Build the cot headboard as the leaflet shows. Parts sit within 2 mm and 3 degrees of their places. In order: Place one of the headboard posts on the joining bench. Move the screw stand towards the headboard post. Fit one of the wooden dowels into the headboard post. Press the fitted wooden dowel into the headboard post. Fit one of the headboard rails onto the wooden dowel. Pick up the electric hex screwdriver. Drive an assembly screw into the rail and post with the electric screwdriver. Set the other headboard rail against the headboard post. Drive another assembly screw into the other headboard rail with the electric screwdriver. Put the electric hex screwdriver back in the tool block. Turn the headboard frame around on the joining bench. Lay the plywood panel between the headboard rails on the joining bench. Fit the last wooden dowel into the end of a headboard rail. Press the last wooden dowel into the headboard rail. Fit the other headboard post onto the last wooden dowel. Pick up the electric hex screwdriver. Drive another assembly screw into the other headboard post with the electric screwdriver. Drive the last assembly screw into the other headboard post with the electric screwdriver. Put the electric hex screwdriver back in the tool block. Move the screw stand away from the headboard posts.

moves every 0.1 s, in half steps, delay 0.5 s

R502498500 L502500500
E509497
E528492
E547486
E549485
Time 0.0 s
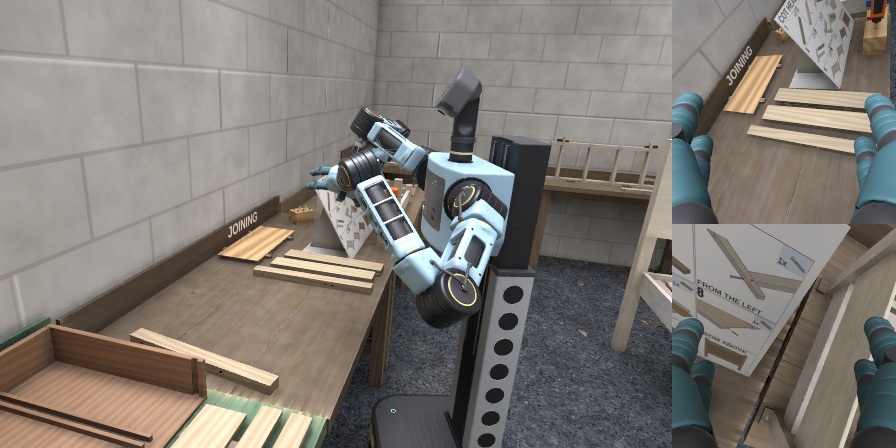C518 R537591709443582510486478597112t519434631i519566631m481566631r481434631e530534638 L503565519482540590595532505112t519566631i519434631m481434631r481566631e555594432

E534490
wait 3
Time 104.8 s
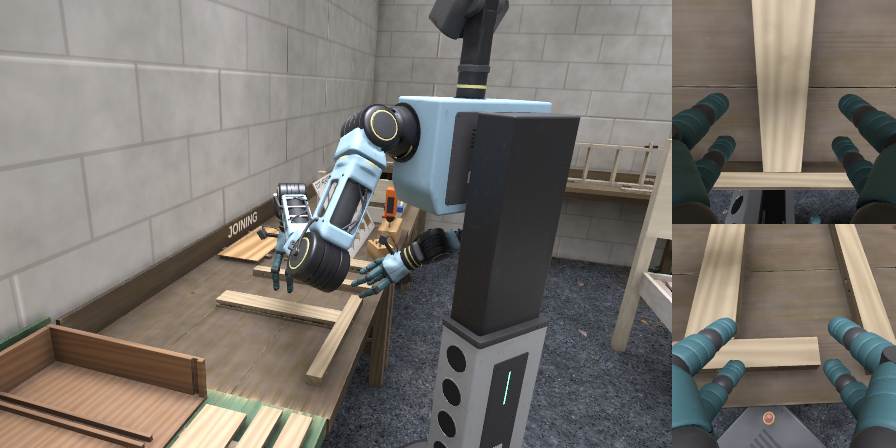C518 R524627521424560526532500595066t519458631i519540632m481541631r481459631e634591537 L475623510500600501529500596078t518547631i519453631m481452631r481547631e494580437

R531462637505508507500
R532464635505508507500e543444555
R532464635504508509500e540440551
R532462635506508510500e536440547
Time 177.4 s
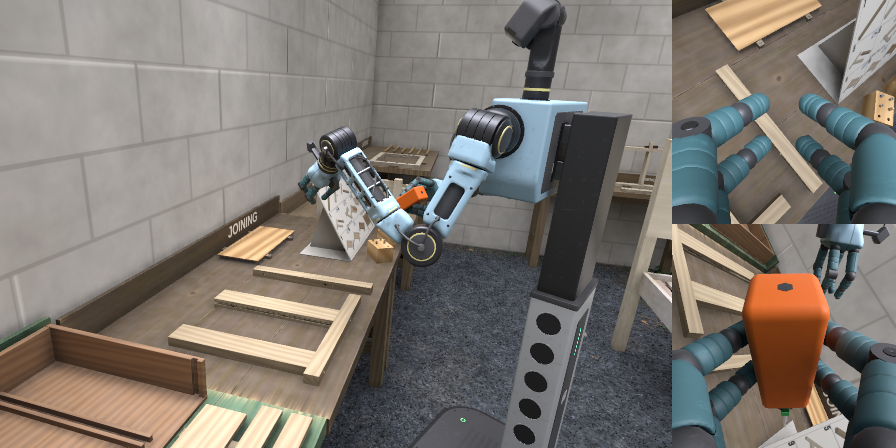C518 R560581559411516458463421549034t518475629i519526631m481526630r481476630e673576620 L491575545477571566582478552020t519518631i519482631m481482631r481517631e551587483

hold
hold
hold
hold
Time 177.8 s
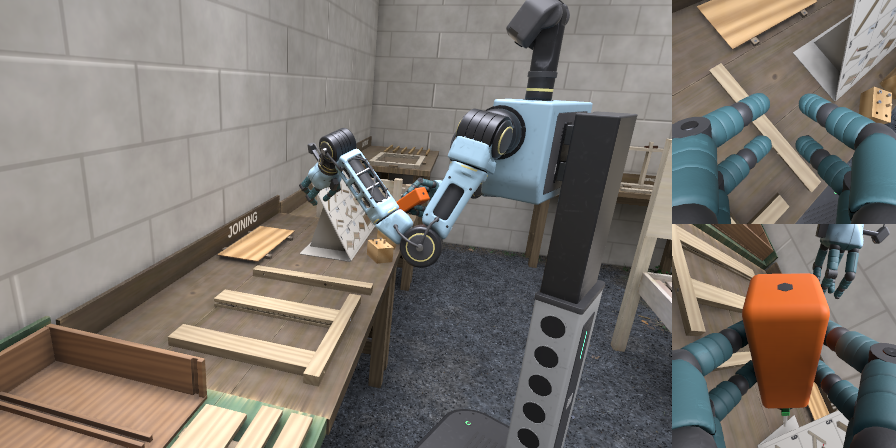C518 R559582561410516459463422550034t518475629i519526631m481526630r481476630e678576616 L490576547479572566583477551020t519518631i519482631m481482631r481517631e552587481

hold
hold
hold
hold
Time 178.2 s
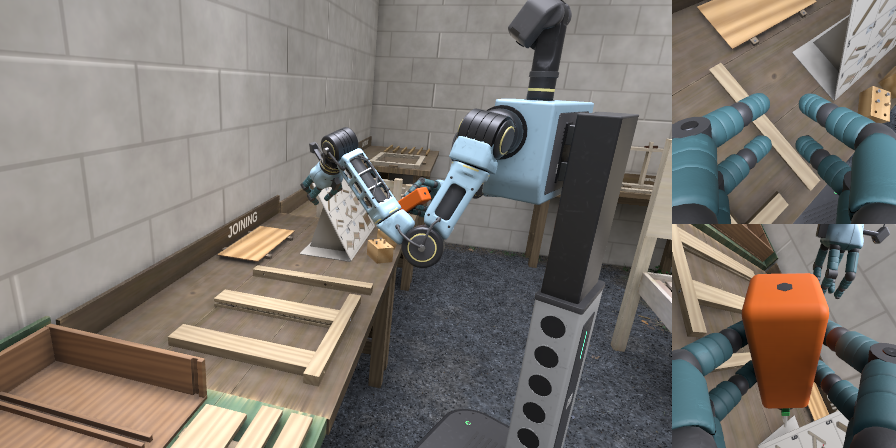C518 R560581560410516459463421550034t518475630i519526631m481526630r481475630e678576616 L491575546478571567583478551020t519518631i519482631m481482631r481517631e552587481

hold
R492496529486512497500 L530510532507506507500
R484492559472526493500 L559522563515514516500
R479490583461536490500 L584532586521518522500
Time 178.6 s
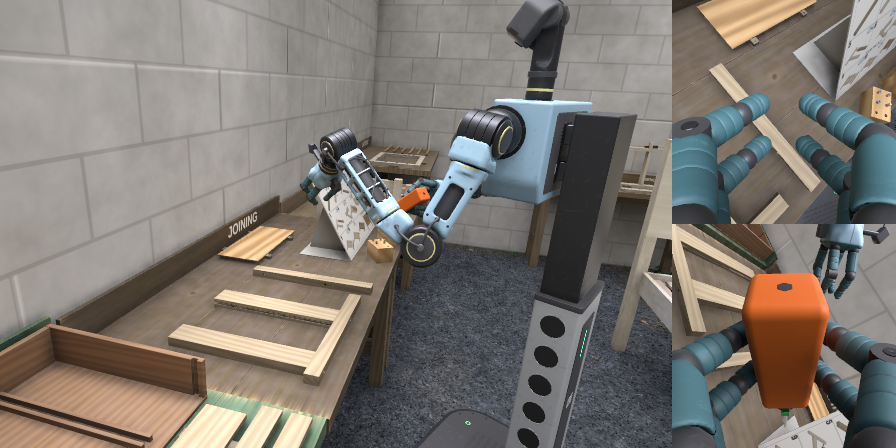C518 R560582560410516459463422550034t518475630i519526631m481526630r481475630e678576616 L491576546479572566583478551020t519518631i519482631m481482631r481517631e552587481

R477490593455540490500 L593534596523520525500
R476492594455542490500 L595536598525522526500
R474490595454542489500 L595536598525522526500
R473492597454544489500 L593540596526524525500
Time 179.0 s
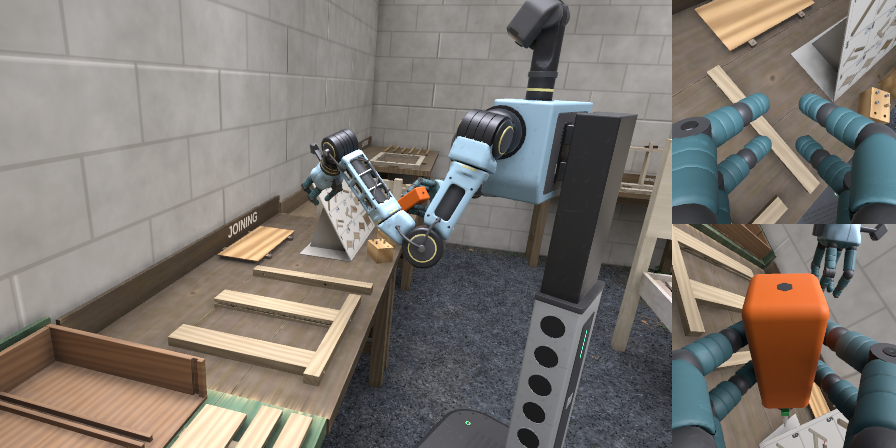C518 R559581562409516461464424554034t518475630i519526631m481526630r481475630e678576615 L492576549478570568584478549020t519518631i519482631m481482631r481517631e553587481

R473490597454544489500 L595542595529524522500
R474490595454544489500 L596550593530526521500
R474490595454544489500 L595556589533526518500
R473490594454544489500 L591568582536528518500
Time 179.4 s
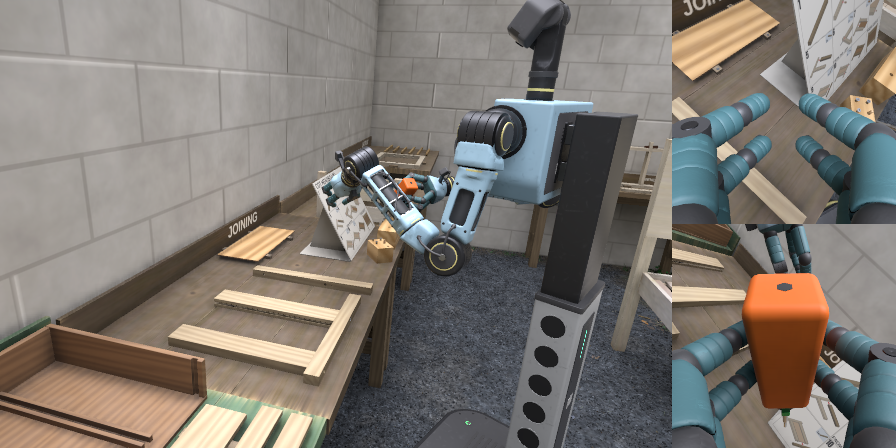C518 R555580577404514477473442577034t518475630i519526631m481526630r481476630e681580608 L507582564478558578592485537020t519518631i519482631m481482631r481517631e567592482

R473490594455544490500e437528444 L586582571536526515500
R472500590456542489500e432522451 L575600556536524512500
R475514581461538490500 L564612542535522508500e482498487
R483538557472528493500 L551620534532518505500e488502517
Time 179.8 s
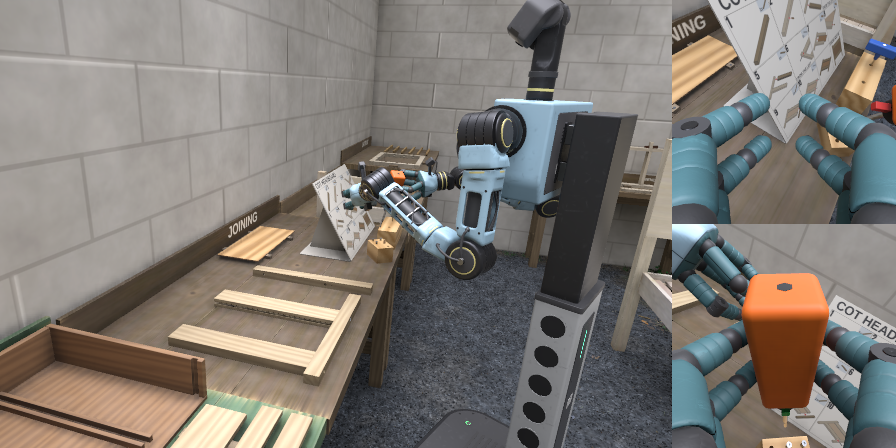C518 R550579593402517496490465593034t518475630i519526631m481526630r481476630e679586598 L522589581483543589597493522020t519518631i519482631m481482631r481517631e580593481

R492554532483516497500 L540618534527516505500e503506550
R498548513 L528598545520510503500e503506574
L518574554
L511544544
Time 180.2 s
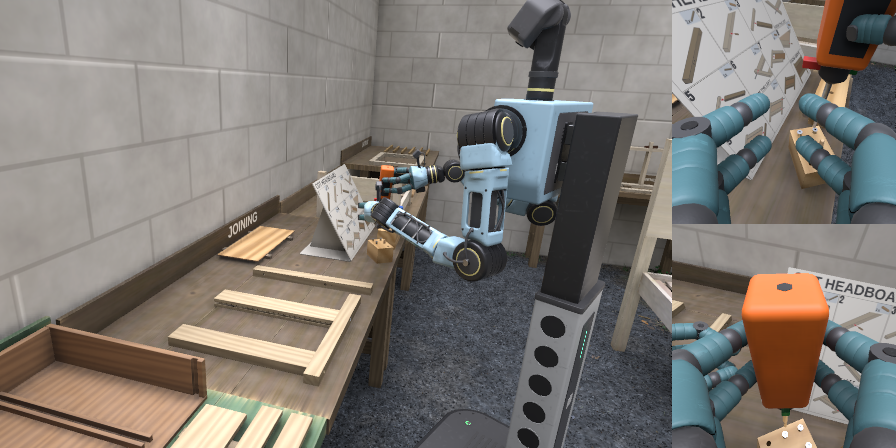C518 R545578608404525513511490599034t518475630i519526631m481526630r481476630e670591590 L536601593494523597600498506020t519518631i519482631m481482631r481517631e584592478

hold
hold
hold
hold
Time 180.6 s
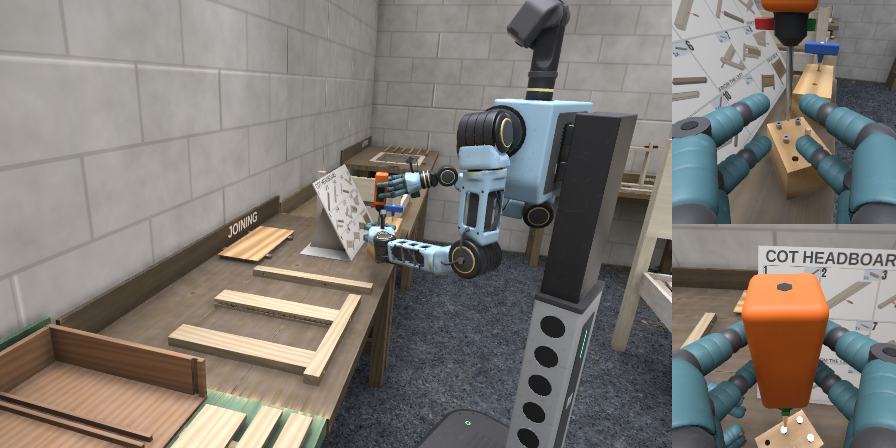C518 R543586614406529519520499598034t518475630i519526631m481526630r481476630e666592585 L542619599502508600600500498020t519518631i519482631m481482631r481517631e584593483

hold
hold
R501508499
R502518496500500503500
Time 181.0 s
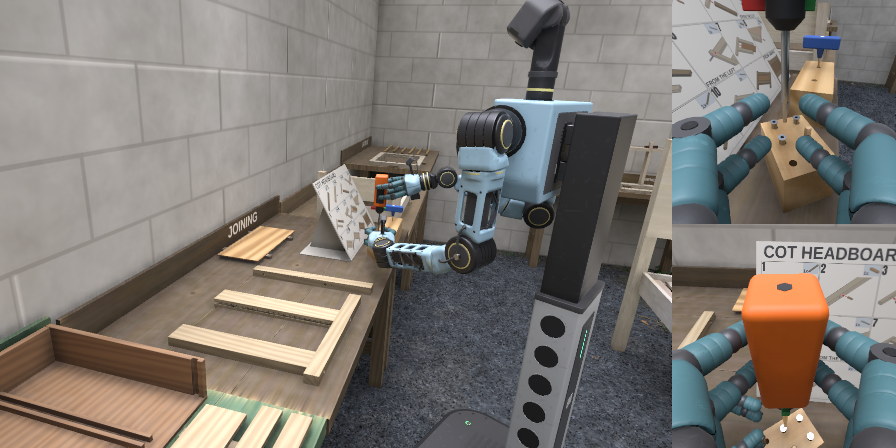C518 R543587614406529519520499598034t518475630i519526631m481526630r481476630e666592585 L543623604503507600600500497020t519518631i519482631m481482631r481517631e583593491

R502524496
R502520496
R501516499
R501512499
R501510499
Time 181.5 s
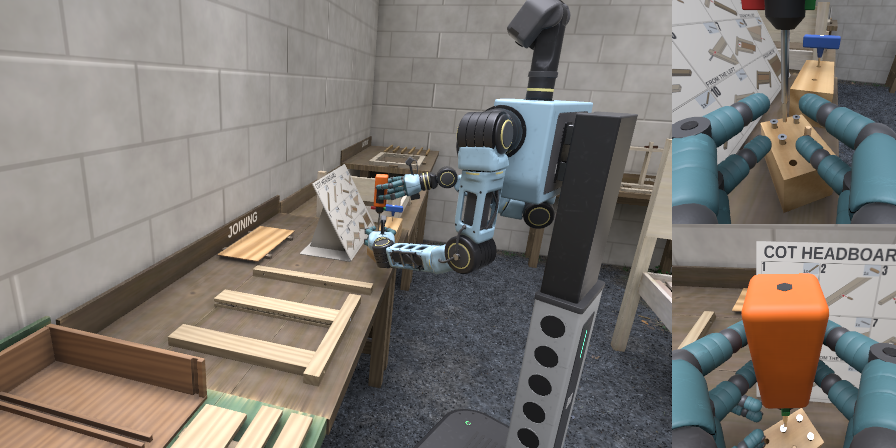C518 R543587615406529519520499598034t518475630i519526631m481526630r481476630e666592585 L543623604503507600600500497020t519518631i519482631m481482631r481517631e583593491

R500504497
R502504496
R502504496 L500500500
hold
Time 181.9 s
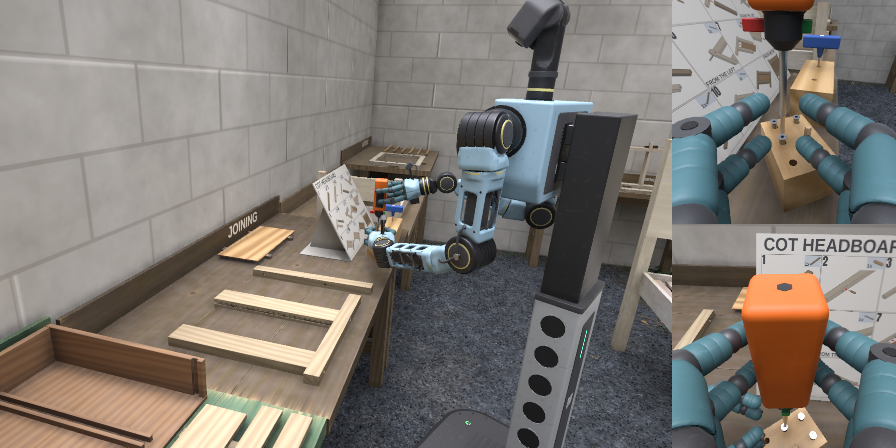C518 R543591614406527519520500598034t518475630i519526631m481526630r481476630e667592584 L543623604503507600600500497020t519518631i519482631m481482631r481517631e583593491

R503506500
hold
R501506501
hold
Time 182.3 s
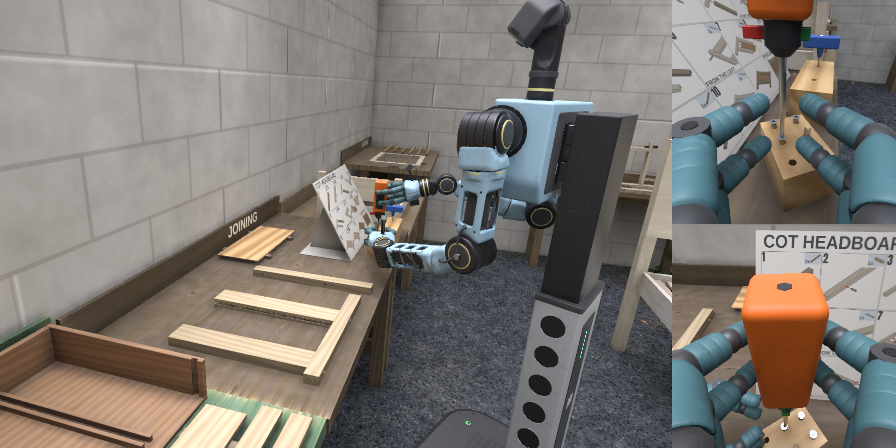C518 R543592614406527520520499598034t518475630i519526631m481526630r481476630e667592584 L543623604503507600600500497020t519518631i519482631m481482631r481517631e583593491

R500500497
R500492497
R500484497
R501474499
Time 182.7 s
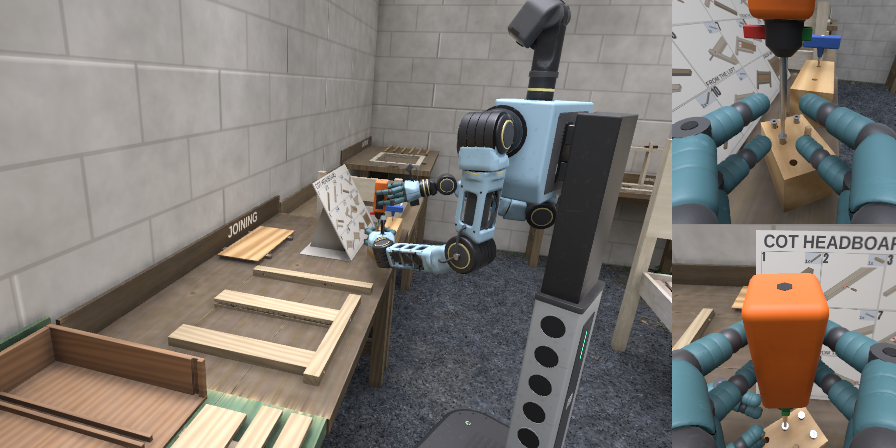C518 R543592614406527519520499598034t518475630i519526631m481526630r481476630e668592584 L543623604503507600600500497020t519518631i519482631m481482631r481517631e583593491

R501466499
R503460497
R503456497
R501454499
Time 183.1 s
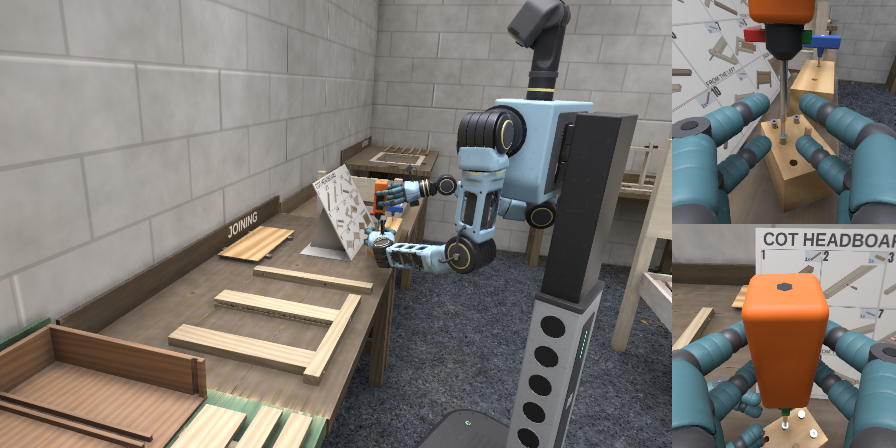C518 R543592614406528519520500598034t518475630i519526631m481526630r481476630e667592584 L542623604503507600600500497020t519518631i519482631m481482631r481517631e583593491

R501456499
R501468499
hold
hold
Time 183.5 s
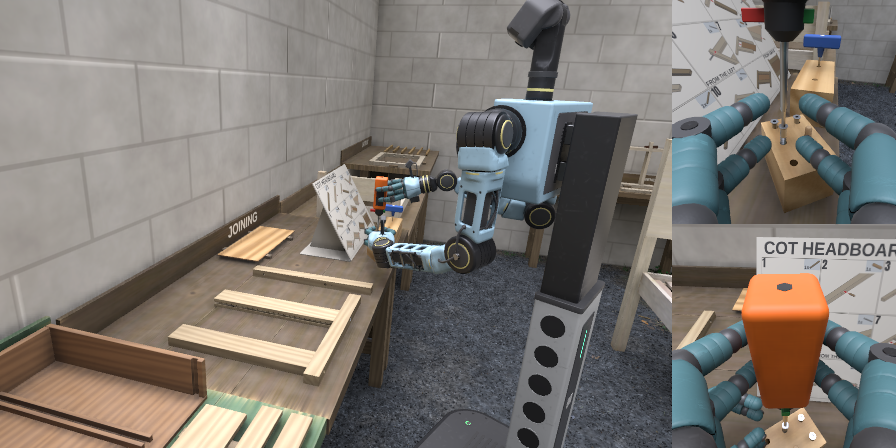C518 R543588614406528519520500598034t518475630i519526631m481526630r481476630e667592584 L542623604503507600600500497020t519518631i519482631m481482631r481517631e583593491

R501494499
hold
hold
L502498514
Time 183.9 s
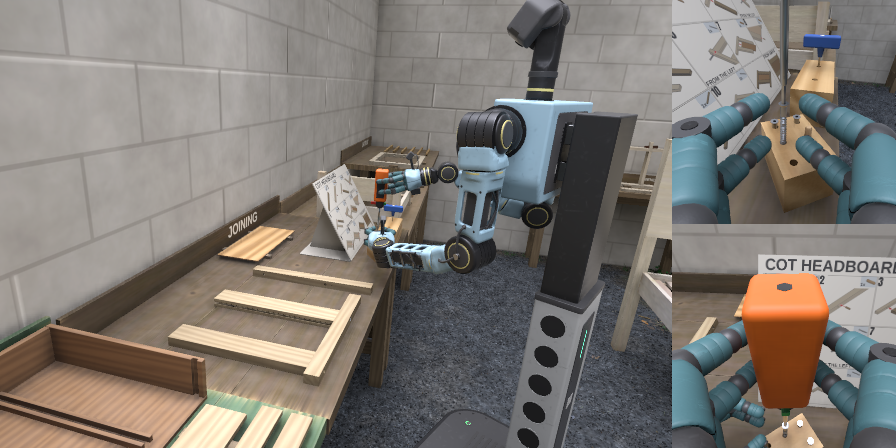C518 R543582614406528519520500598034t518475630i519526631m481526630r481476630e665592585 L542623604503507600600500497020t519518631i519482631m481482631r481517631e583593491

L502498531
L502498542
L503498544
L503498538
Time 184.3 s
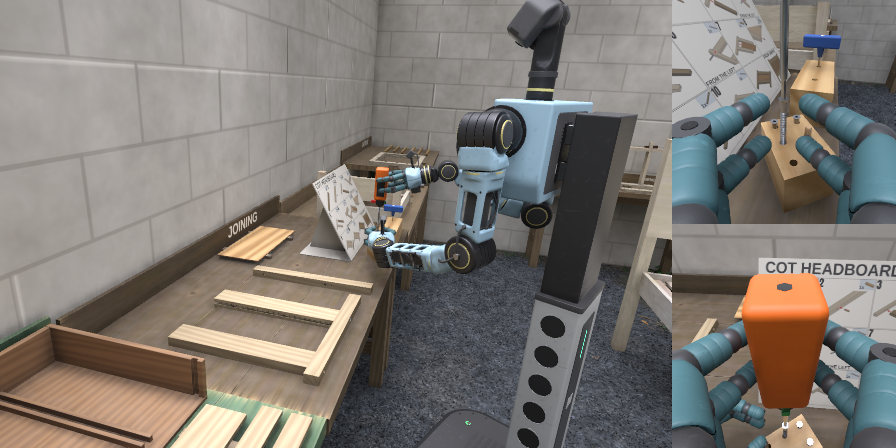C518 R543581614406528519520500598034t518475630i519526631m481526630r481476630e664592585 L542623604503507600600500497020t519518631i519482631m481482631r481517631e583593491

L503498530
hold
hold
hold
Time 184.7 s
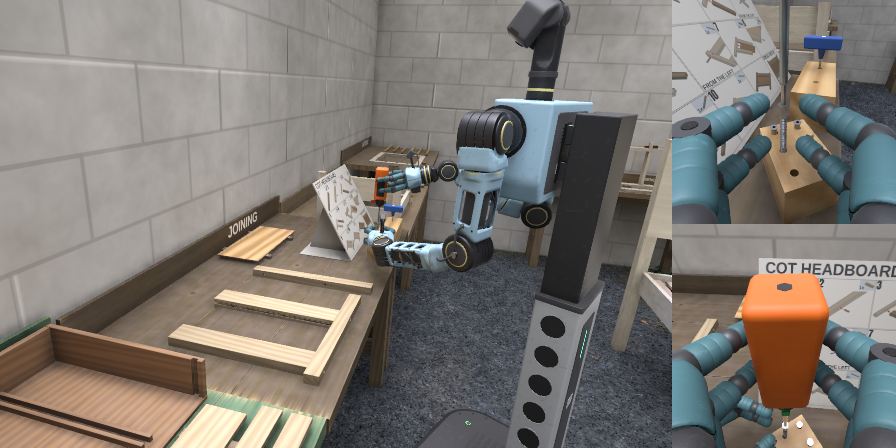C518 R543581614406528519520500598034t518475630i519526631m481526630r481476630e664592585 L542623608503507600600500497020t519518631i519482631m481482631r481517631e582593494

hold
hold
hold
hold
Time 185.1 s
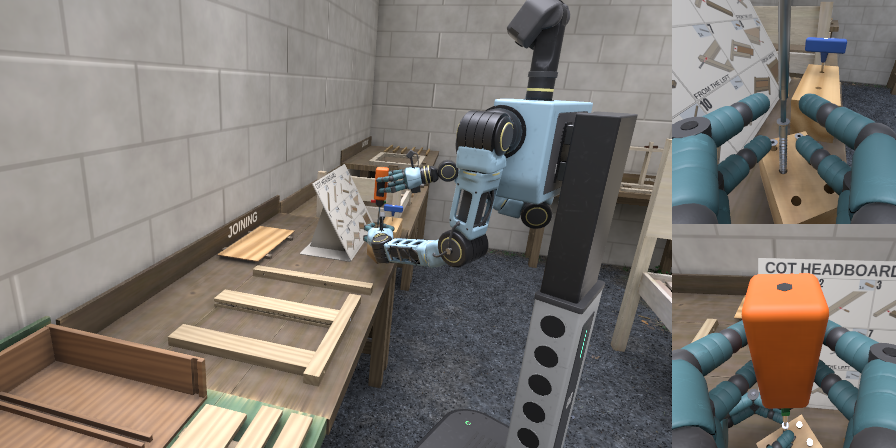C518 R543581614406528519520500598034t518475630i519526631m481526630r481476630e664592585 L543623614503507600600500497020t519518631i519482631m481482631r481517631e581592499

L500498497
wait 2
Lm500504499r500496499
hold
Lm500504499r500496499
Lm500504499r500496499
Lm500504499r500496499
Lm500504499r500496499
Lm500504499r500496499
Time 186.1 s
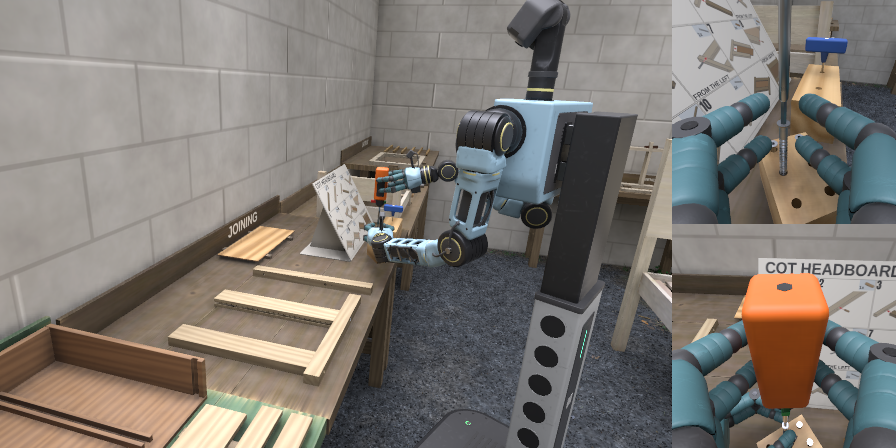C518 R543581614406528519520500598034t518475630i519526631m481526630r481476630e664592585 L543623614503507600600500497020t519518631i519482631m481483631r481516631e581592499

Lr500496499
Lm500504499r500496499
Lr500496498
hold
hold
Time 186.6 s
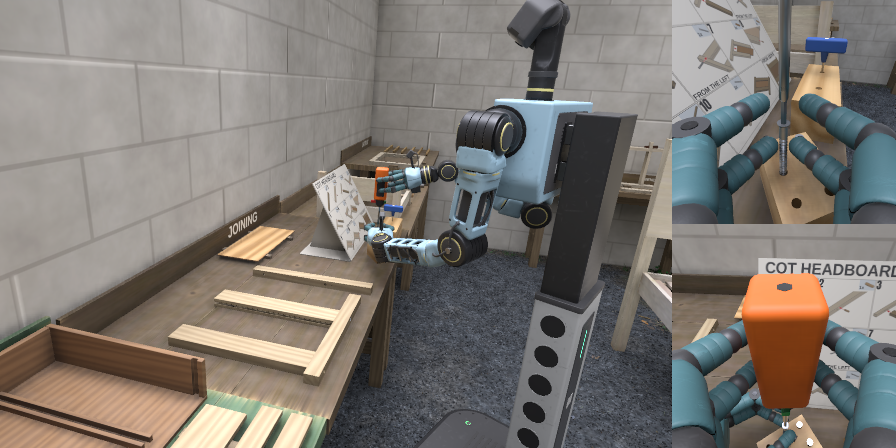C518 R543581614406528519520500598034t518475630i519526631m481526630r481476630e664592585 L543623614503507600600500497020t519518631i519482631m481489629r481511630e581592499

R502490496 Lm500504498
R502482496 Lr500497499
R501464499
R501450499 L500498497
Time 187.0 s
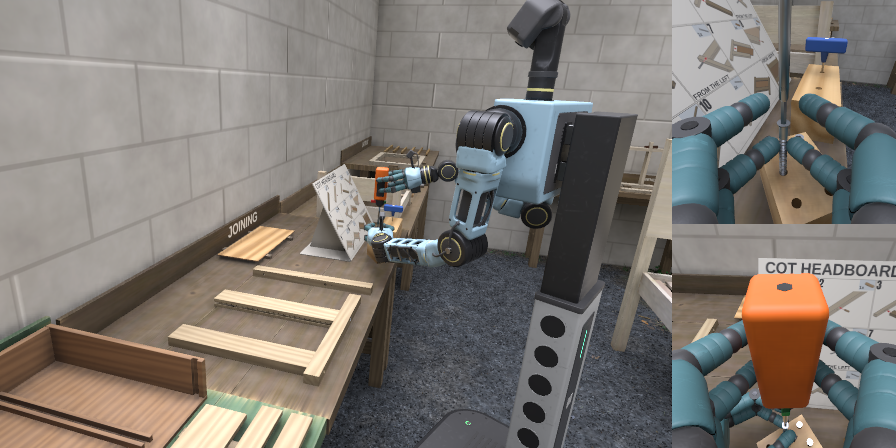C518 R543581614406528519520500598034t518475630i519526631m481526630r481476630e664592585 L543623614503507600600500497020t519518631i519482631m481490629r481510629e581592499

R501438499 L500488497
R503438497 L500476494
R503452497 L501474477
L501478458
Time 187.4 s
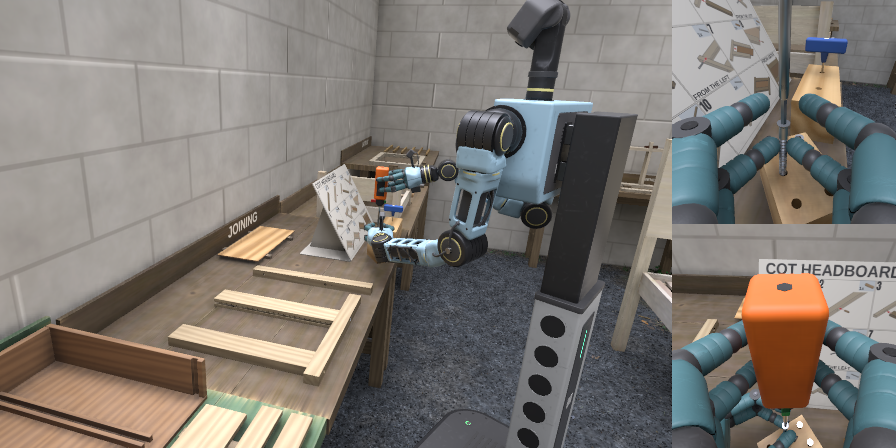C518 R543580614406528519520500598034t518475630i519526631m481526630r481476630e664592585 L543623614503507600600500497020t519518631i519482631m481490629r481509629e581592499

L500486439
L501492436
R500496497 L500496450
hold
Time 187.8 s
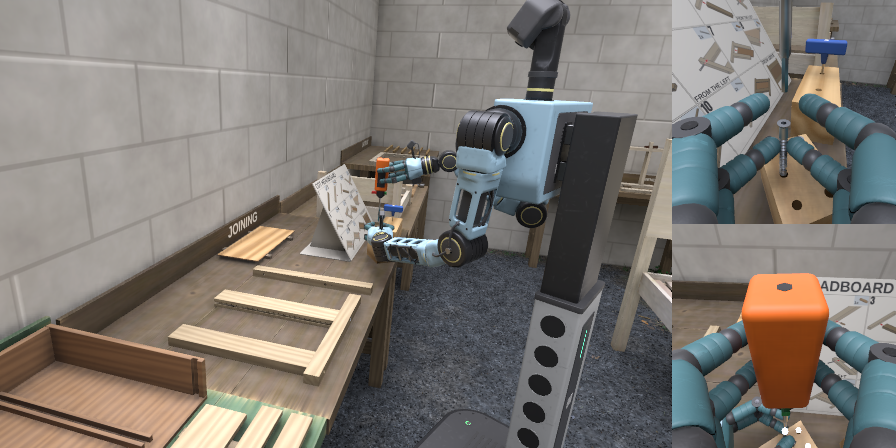C518 R543572614406528519520500598034t518475630i519526631m481526630r481476630e661592586 L543622614503508600600500497020t519518631i519482631m481490629r481510629e581592498

hold
hold
hold
hold
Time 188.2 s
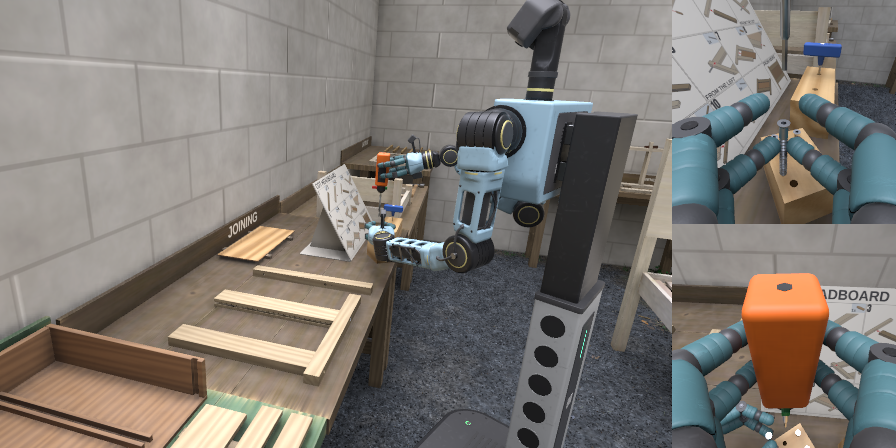C518 R543569614406528519520500598034t518475630i519526631m481526630r481476630e659592587 L542619606503508600600500497020t519518631i519482631m481490629r481510629e582593490

hold
hold
hold
L501498499
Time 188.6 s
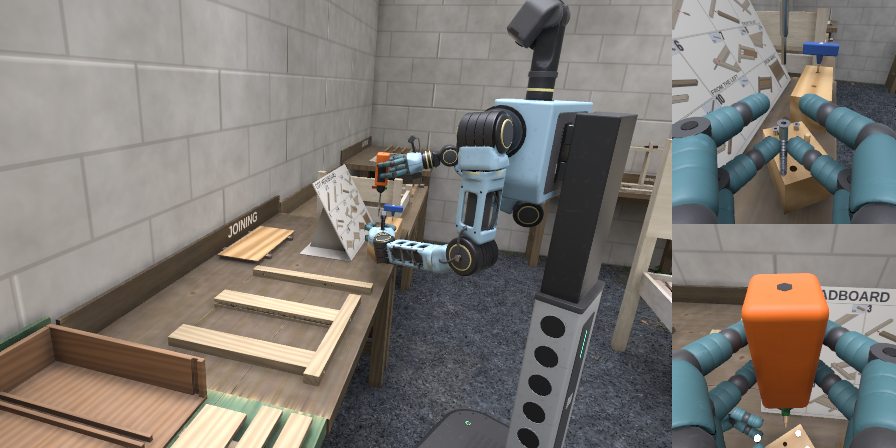C518 R543569614406528519520500598034t518475630i519526631m481526630r481476630e659592587 L542619603503507600600500497020t519518631i519482631m481490629r481510629e583593488

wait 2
L486496461491514514500
L468494425485528528500
L455492397478540538500
L448490387475544543500
L448490384473546544500
L448488384473548544500
L450488385473548544500
L451488384473548544500
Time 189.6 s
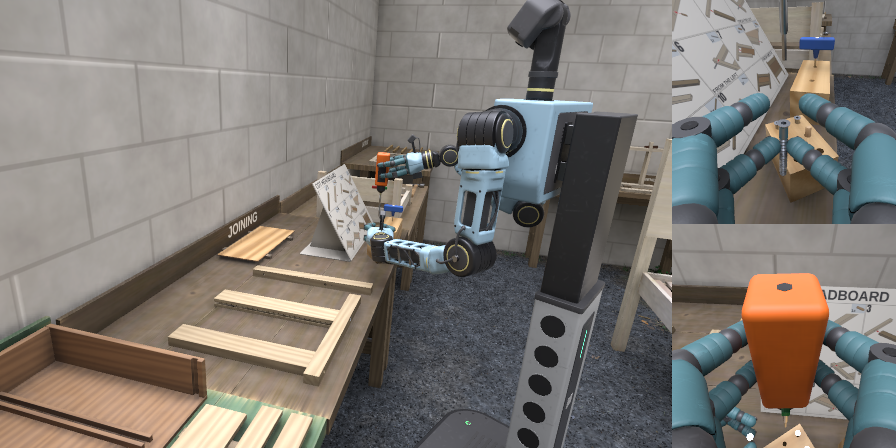C518 R543569614406527519520500598034t518475630i519526631m481526630r481476630e659592587 L541619598508511599599506491020t519518631i519482631m481490629r481510629e579593483

L451488384473548544500
L451488384473548544500
L453488385473548544500
L455490391473544542500
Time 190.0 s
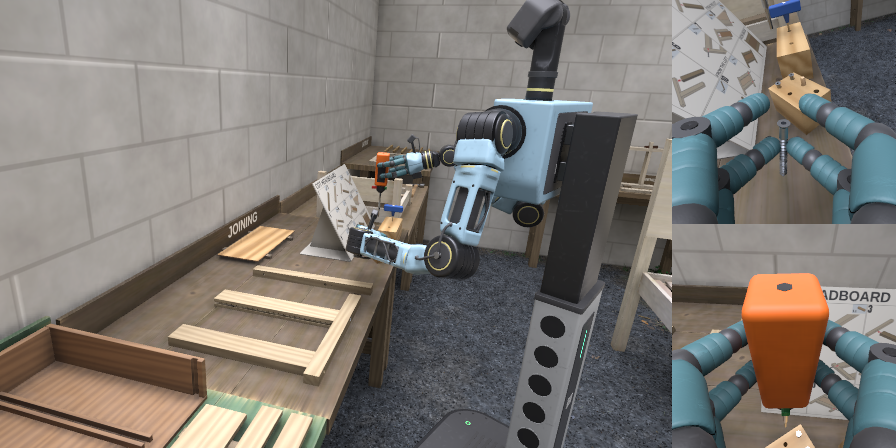C518 R543569614406528519520500598034t518475630i519526631m481526630r481476630e659592587 L532618577529532590588528462020t519518631i519482631m481490629r481510629e561587467

L468492423479532530500
L483494456
hold
hold
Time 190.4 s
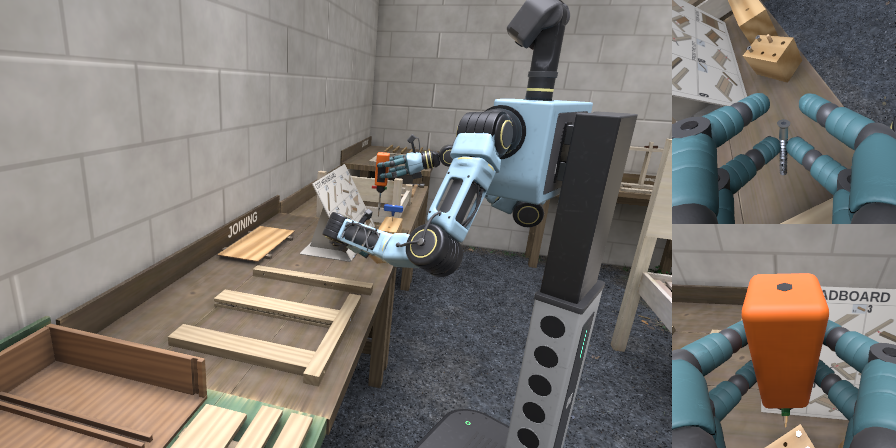C518 R543569614406528519520500598034t518475630i519526631m481526630r481476630e659592587 L525617561539550577570539440020t519518631i519482631m481490629r481510629e553581460

hold
L501498499500502500500
hold
hold
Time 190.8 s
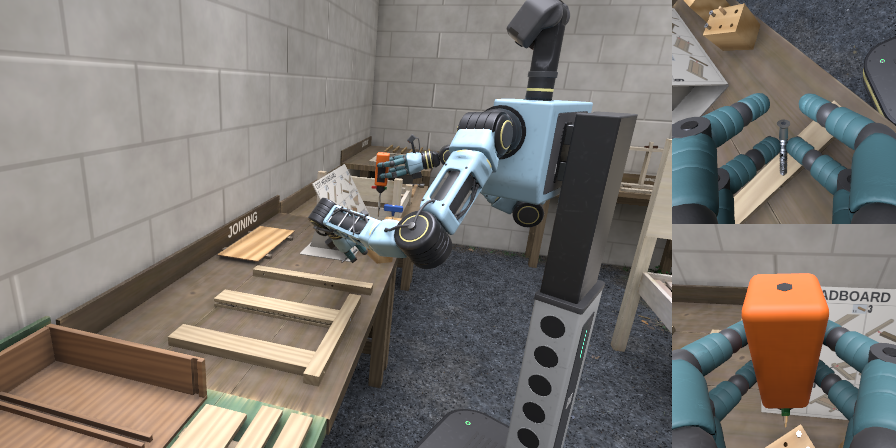C518 R543569614406528519520500598034t518475630i519526631m481526630r481476630e659592587 L519617546541567562548542423020t519518631i519482631m481490629r481510629e545573454

L503498500
hold
hold
L506498503
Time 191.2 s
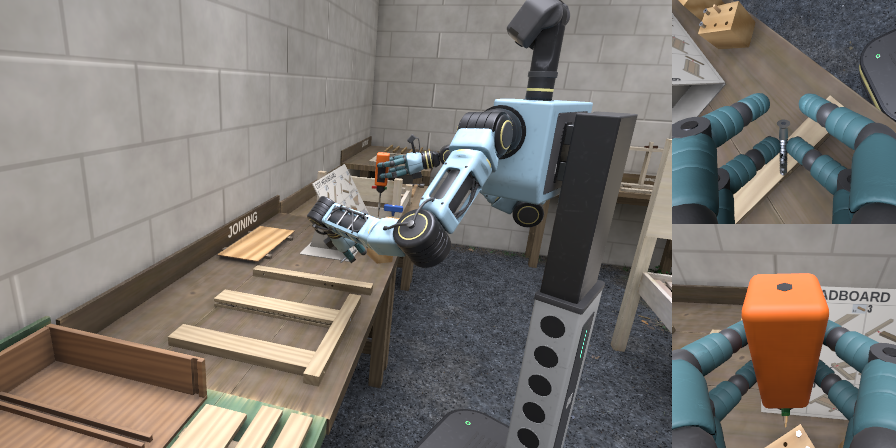C518 R543569614406528519520500598034t518475630i519526631m481526630r481476630e659592587 L518616546542567561547541422020t519518631i519482631m481490629r481510629e545573454

Rm500445457r500553453
hold
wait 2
B499502501
B494510504
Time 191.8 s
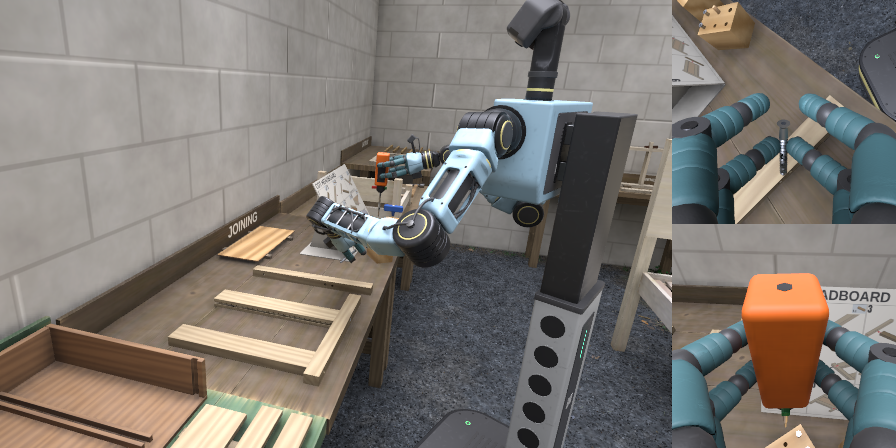C518 R543569614406528519520500598034t518475630i519526631m481526630r481476630e659592587 L518616546542567561547541422020t519518631i519482631m481490629r481510629e545573455

B488520508
R500494489 B481531511
B476539515
B471546517
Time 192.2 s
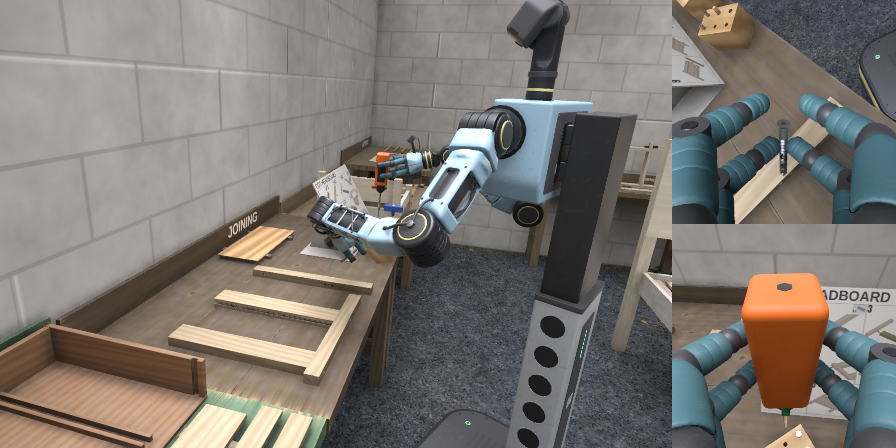C518 R543569614406528519520500598034t518475630i519526631m481526630r481476630e659592586 L519616546542567561547541422020t519518631i519482631m481490629r481510629e545573454

B468551519
B467553520
B467553521
B468552520
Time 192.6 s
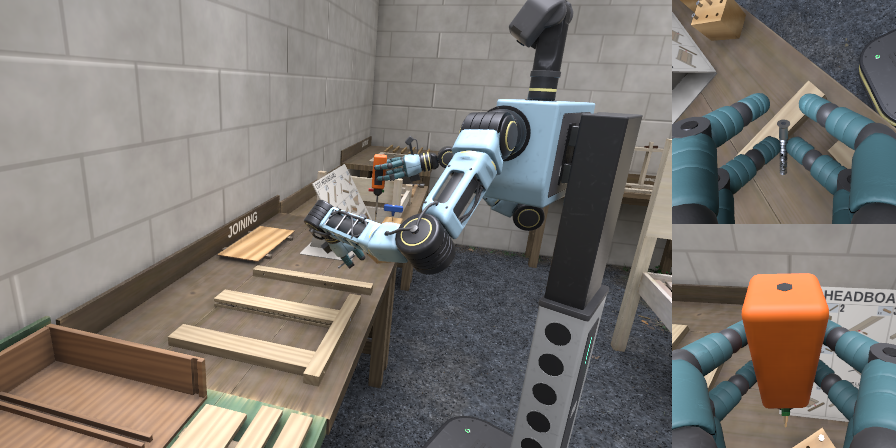C518 R537569597405528516517500599034t518475630i519526631m481526630r481476630e654592573 L515616529540567562549541424020t519518631i519482631m481490629r481510629e544573437

B470549519
B473543517
B478535513
B484526510
